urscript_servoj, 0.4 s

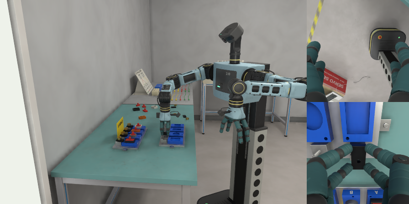R joints 76 17 -88 76 78 -85 0, 513 -41 76, 0 -1 -100, 50 86 -1, 18, tips 19 -15 130, 19 18 131, -19 17 131, -19 -17 131. L joints 102 92 -97 119 -88 94 -63, 373 400 199, 0 0 -100, 0 -100 0, 112, tips 19 66 131, 19 -66 131, -19 -66 131, -19 66 131. Torso joints 768. Base. Camera 1077 1201 621, -36 -90 -25, -93 37 -3
servoj([1.3328, 0.2880, -1.5436, 1.3190, 1.3550, -1.4788, -0.0054]) # right
rq_move(215) # right
set_thumb([0.019, -0.015, 0.130]) # right
set_index([0.019, 0.018, 0.131]) # right
set_middle([-0.019, 0.017, 0.131]) # right
set_ring([-0.019, -0.017, 0.131]) # right
servoj([1.7801, 1.6121, -1.6947, 2.0827, -1.5376, 1.6491, -1.0971]) # left
rq_move(0) # left
set_thumb([0.019, 0.066, 0.131]) # left
set_index([0.019, -0.066, 0.131]) # left
set_middle([-0.019, -0.066, 0.131]) # left
set_ring([-0.019, 0.066, 0.131]) # left
set_torso([0.768])
set_base([0.000, 0.000, 0.0000])

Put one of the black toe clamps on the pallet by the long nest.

servoj([1.3249, 0.3093, -1.5440, 1.3451, 1.3456, -1.4561, -0.0249]) # right
rq_move(248) # right
set_thumb([0.019, 0.002, 0.123]) # right
set_index([0.019, -0.009, 0.117]) # right
set_middle([-0.019, -0.010, 0.117]) # right
set_ring([-0.019, 0.010, 0.117]) # right
set_base([0.000, 0.000, -0.0002])
